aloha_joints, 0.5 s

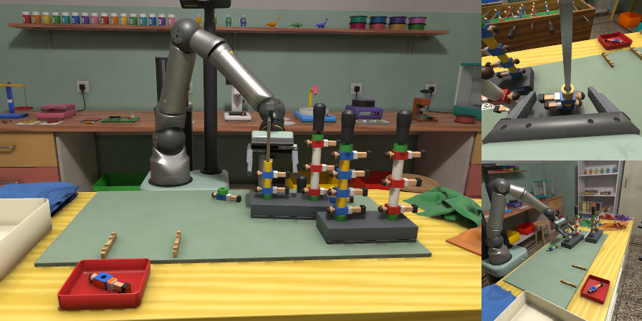R joints -29 17 27 118 -84 53 -60, 481 318 121, 81 -9 -57, -11 -99 0, 103. Torso joints 322. Base. Camera 1364 186 393, -96 6 -27, 6 100 1
[-0.506, 0.300, 0.473, 2.053, -1.473, 0.917, -1.044, 0.94, 0.322, 0.000, 0.000, 0.000]

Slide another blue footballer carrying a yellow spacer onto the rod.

[-0.538, 0.274, 0.496, 2.070, -1.433, 0.956, -1.039, 0.93, 0.322, 0.000, 0.000, 0.000]
